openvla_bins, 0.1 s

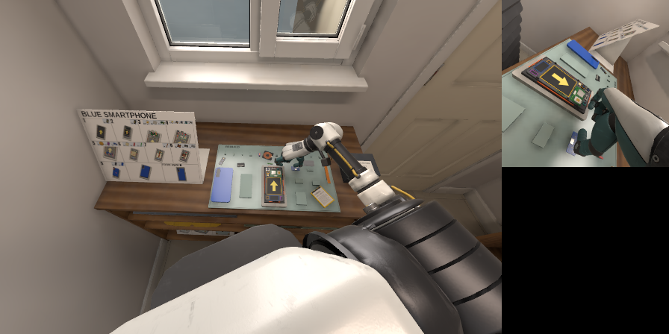R 160 -3 785, -2 53 85, -100 -5 0, 26, tips 16 20 106, 16 78 107, 6 44 74, -10 40 66, -22 39 59. Base. Camera 708, 0 -53 -85

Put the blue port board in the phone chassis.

135 129 132 128 127 127 68 128 128 128 128 128 128 128 128 128 128 128 128 128 128 128 128 128 128
